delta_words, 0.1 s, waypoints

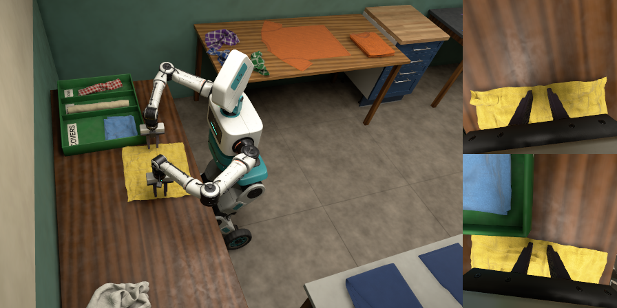R -255 1593 1423, 0 100 0, 97 0 24, 36. L -172 1593 1096, 0 100 0, -97 0 -25, 37. Base. Camera 1606, 9 74 66, 99 -12 0

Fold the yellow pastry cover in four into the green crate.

R down 2 tipaway 0 L down 1 ccw 1 close 4 B500500500
